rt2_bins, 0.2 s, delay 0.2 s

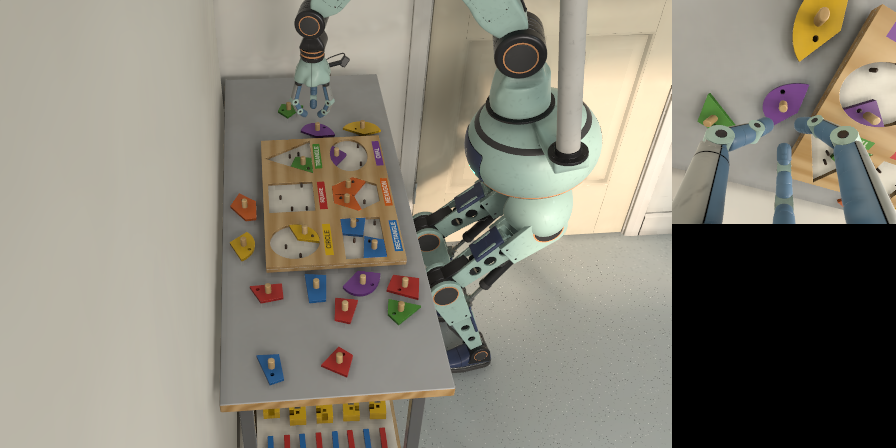R 434 -101 826, 0 0 -100, 14 99 0, 29, tips 0 -23 147, 19 11 147, -20 12 147. Base. Camera 568 1567 1952, -9 -74 -67, -99 11 1

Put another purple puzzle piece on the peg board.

0 126 127 124 128 128 128 203 128 128 128 128 128 128 128 128 128 128 128 128
